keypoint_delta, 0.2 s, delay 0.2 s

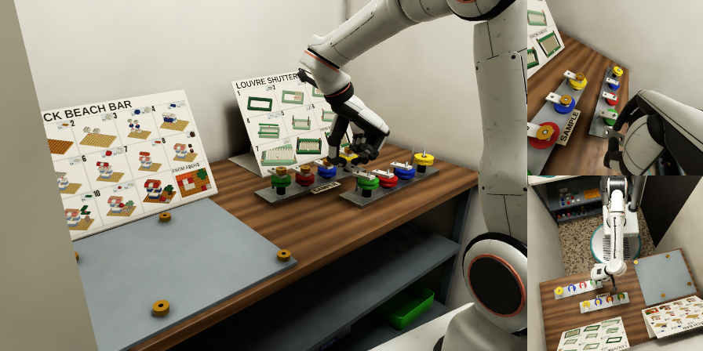R 208 400 931, -12 99 -4, 93 13 36, 6, tips 24 46 155, 26 84 157, 9 64 89, -14 61 79, -31 59 72. Base. Camera 1330, 0 41 91, 100 1 0

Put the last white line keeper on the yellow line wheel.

R578500565511502501498499500t501506497i501495497m500499500r500500500l501500500 B500500500
